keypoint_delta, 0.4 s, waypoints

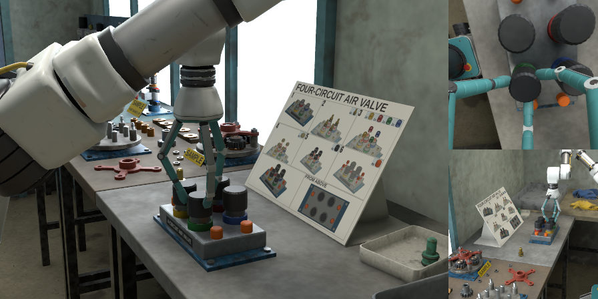R -45 338 949, 0 100 -1, 98 0 -21, 38, tips 0 -25 198, 29 8 199, -13 17 198. Camera 433, 0 25 97, 100 0 0

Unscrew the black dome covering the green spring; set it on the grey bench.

R501499504518500472482500532t500523493i464480486m521484490
